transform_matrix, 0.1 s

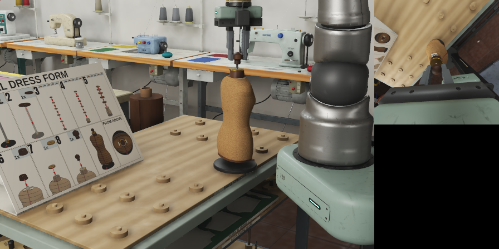R 139 -318 311, 0 0 -100, -100 6 0, 24. Base. Camera 580 881 492, -24 -93 -27, -97 25 -1
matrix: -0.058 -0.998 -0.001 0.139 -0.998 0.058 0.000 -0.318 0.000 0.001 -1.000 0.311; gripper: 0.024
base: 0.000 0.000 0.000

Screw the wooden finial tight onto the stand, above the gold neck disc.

matrix: -0.058 -0.998 -0.001 0.140 -0.998 0.058 -0.001 -0.318 0.001 0.001 -1.000 0.304; gripper: 0.016
